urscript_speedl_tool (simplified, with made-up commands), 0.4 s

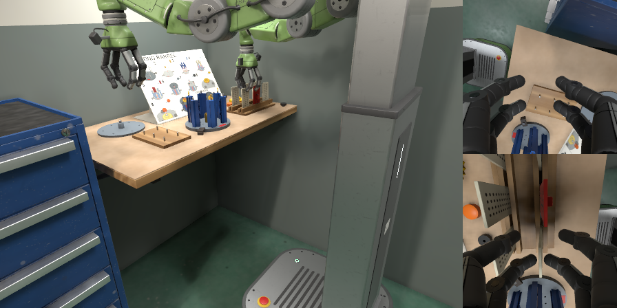R 61 268 1352, 0 100 0, 74 0 -67, 48, tips 18 -32 147, 18 32 146, -18 13 146, -18 -12 146. L -301 143 859, 1 100 0, -91 1 42, 38, tips 18 27 146, 18 -27 146, -18 -26 146, -18 27 147. Base. Camera 1179, -2 40 92, 100 4 0

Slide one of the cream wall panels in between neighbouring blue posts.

right: speedl(in_tool([0.000, 0.000, -0.016, 0.00, 0.00, 0.00]), a=5)
right: rq_move(159)
right: set_thumb([0.000, 0.000, 0.000])
right: set_index([0.000, 0.000, 0.000])
right: set_middle([0.000, -0.017, -0.005])
right: set_ring([0.000, 0.017, -0.005])
left: speedl(in_tool([0.000, 0.000, 0.000, 0.00, 0.00, 0.00]), a=5)
left: rq_move(178)
left: set_thumb([0.000, 0.000, 0.000])
left: set_index([0.000, 0.000, 0.000])
left: set_middle([0.000, 0.000, 0.000])
left: set_ring([0.000, 0.000, 0.000])
set_base([0.000, 0.000, 0.000])
